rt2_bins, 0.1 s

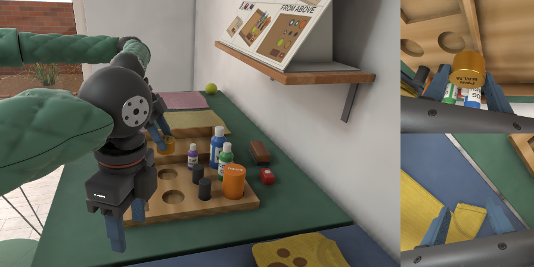R 574 -554 131, 0 0 -100, 50 86 0, 54. L 679 -223 105, 42 -20 -88, 43 90 0, 51. Base. Camera 587 -893 460, 24 86 -44, 97 -25 4

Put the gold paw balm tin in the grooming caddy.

0 128 128 128 128 128 128 130 127 112 128 128 128 128 152 128 128 128
